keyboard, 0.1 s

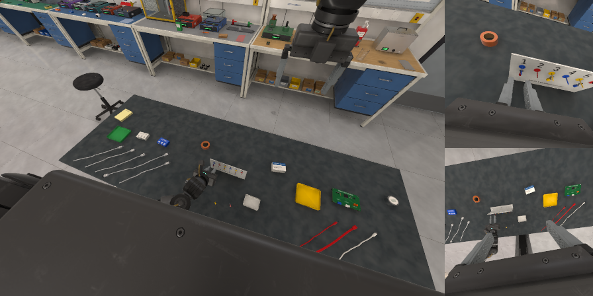R 209 234 359, 0 100 0, 96 0 -28, 110. L -59 740 353, 28 64 71, 93 0 -37, 22. Camera 807, 0 83 56, 100 0 0

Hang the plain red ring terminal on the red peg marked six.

L> d1 f1 w4 x4
